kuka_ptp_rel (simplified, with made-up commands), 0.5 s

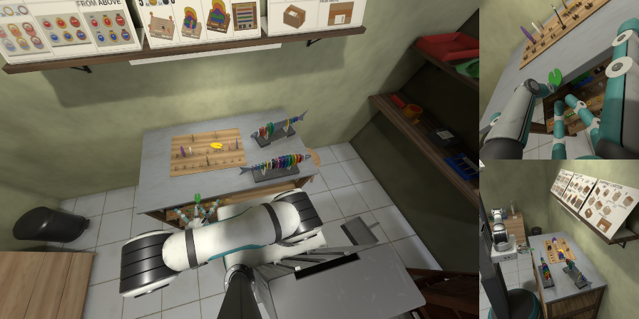R joints -94 71 116 -89 68 8, 272 336 11, 93 0 -38, -38 0 -93, 22, tips 0 -19 147, 112 -37 129, 11 15 146, -11 15 146, -108 -35 133. Torso joints 766. Base. Head -14 59. Camera 5 174 896, 50 -13 -86, -24 -97 0

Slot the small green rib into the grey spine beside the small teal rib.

PTP_REL {A1 -0.27, A2 1.08, A3 -1.19, A4 0.81, A5 1.18, A6 -0.28}
